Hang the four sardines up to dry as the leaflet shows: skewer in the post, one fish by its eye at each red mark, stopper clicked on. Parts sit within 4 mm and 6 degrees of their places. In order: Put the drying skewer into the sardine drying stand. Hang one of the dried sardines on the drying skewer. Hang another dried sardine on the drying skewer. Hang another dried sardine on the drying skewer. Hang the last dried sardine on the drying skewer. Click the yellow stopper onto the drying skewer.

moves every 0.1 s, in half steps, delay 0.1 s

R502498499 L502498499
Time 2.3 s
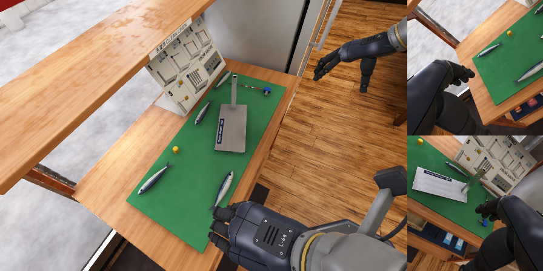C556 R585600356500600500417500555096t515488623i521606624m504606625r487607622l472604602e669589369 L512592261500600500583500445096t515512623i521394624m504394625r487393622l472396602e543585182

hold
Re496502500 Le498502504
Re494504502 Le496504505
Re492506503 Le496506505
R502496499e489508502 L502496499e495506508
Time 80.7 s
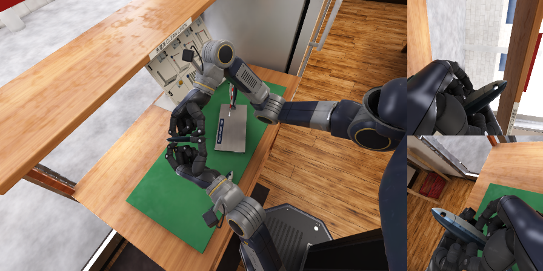C556 R480605317509542410410543511013t518527607i518565608m507545563r490542556l478542551e546635366 L477600317485448584590457489025t516481606i516425608m506457574r490460566l479461559e535677234

hold
L502498499499502498500t500496500i500505500
L502498499498502497500i500505500
Li501505500
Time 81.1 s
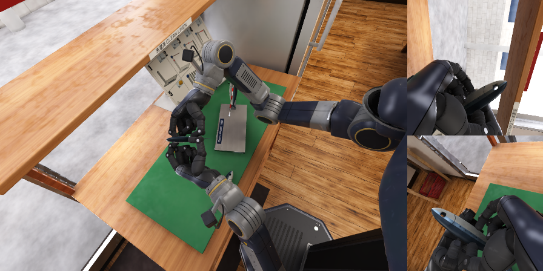C556 R480605317509542410410543511013t518527607i518565608m507545563r490542556l478542551e546635366 L477600318485448584589455488018t517477606i517430608m506457574r490460566l479461559e534677234

Lt501498500i501505500
L502500499t501497500i501505500
Rt498505498i501493496r500501499 Lt501496500i500500499
Lt500496500
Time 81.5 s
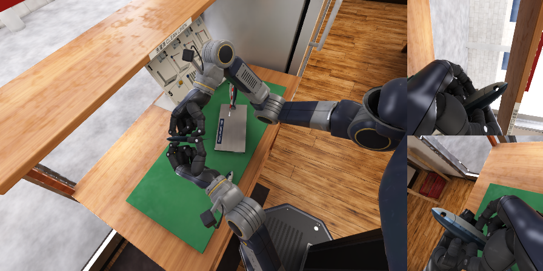C556 R480605317509542409410543511013t518527607i518565608m507545563r490542556l478542551e546635366 L477600317485449585588454488014t517475607i518435608m506457574r490460566l479461559e533677234

Lt500500499i500502499
Lt500499499i501506499m500500498r500500499l500500499
Lt500497498i501508498m500500497r500500497l501500497
Lt500495498m500500497
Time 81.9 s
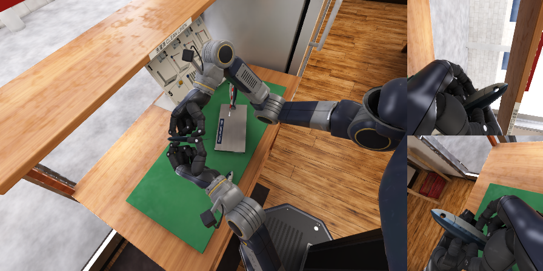C556 R480605317509542409410543511013t517527607i517565608m507545563r490543556l478542551e546635366 L477600318485449585588454488013t517474606i518435608m506457573r490460565l479461559e533677234

Li501507497m500500497r500500497
Lm500500497r500500497l501500497
Lm500500497
Lm500500497r500500497
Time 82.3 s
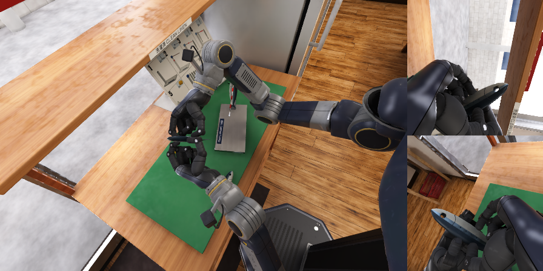C556 R480605317509542409410543511013t517527607i517565608m507545563r490543556l478542551e546635366 L477600318485449585588454488012t517473607i518435608m506457569r490460562l480461555e534677234

Rt500504498i501494498 Lm500500497r500500497l500500498
Rt500501499i500498499
Rt500499500i500501500 Lm500500497r500499497l500499498
Rt500498500i500502500
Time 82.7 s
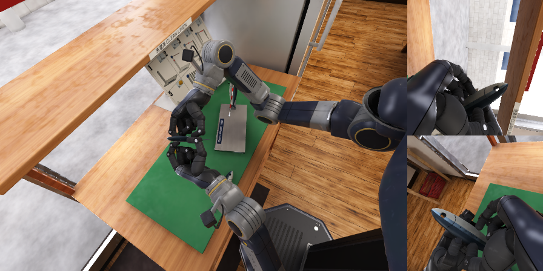C556 R480605317509542409410543511013t517527607i517565608m507545563r490543556l478542551e546635366 L477600317485449585588454488012t517473607i518435608m506457566r491460559l479461553e534677234

Rt499496501i499504500
Rt499495500i499505500 Lm500499498r499499499l500499499
Rt499493500i499508500m500499505r500499502l500500502
Rm500498507r500498506l501498505
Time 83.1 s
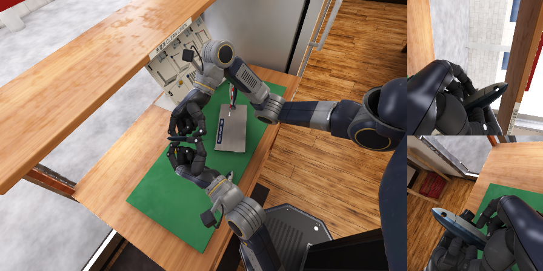C556 R480605317509542410410543511020t516523607i517570608m507545563r490543556l478542551e546635366 L477600318485449585588454488013t517473607i518435608m506456563r490459557l479460551e533677234

Rm500498508r500499504l500498503 Lm500499500r500498499l500499500
Rt500499499m500500506r500499507l501498505
Rm500500504l500499504
Rr500499505l501499504
